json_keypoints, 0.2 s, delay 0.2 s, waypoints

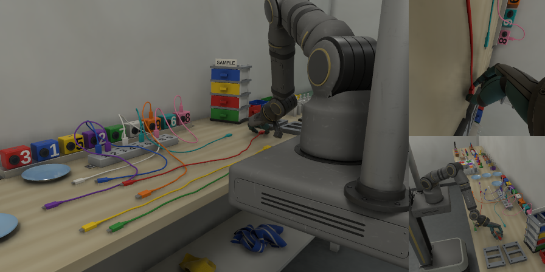R 464 -404 10, 18 -74 -65, 97 23 0, 13, tips 13 21 104, 13 57 105, 5 36 63. Base. Camera -169 653 326, 62 -74 -26, -76 -65 0
{"arm": {"points": [442.8, -315.1, 87.8, 448.5, -407.9, 10.2, 480.3, -400.2, 10.2], "thumb": [12.7, 21.3, 104.4], "index": [13.1, 56.9, 105.3], "middle": [5.1, 36.2, 62.6]}, "base": [0.0, 0.0, 0.000]}

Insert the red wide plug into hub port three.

{"arm": {"points": [443.1, -315.6, 85.3, 452.8, -407.4, 7.7, 476.7, -401.7, 7.7], "thumb": [12.3, 27.2, 104.4], "index": [12.8, 51.9, 105.3], "middle": [5.1, 36.2, 62.7]}, "base": [0.0, -0.1, 0.000]}
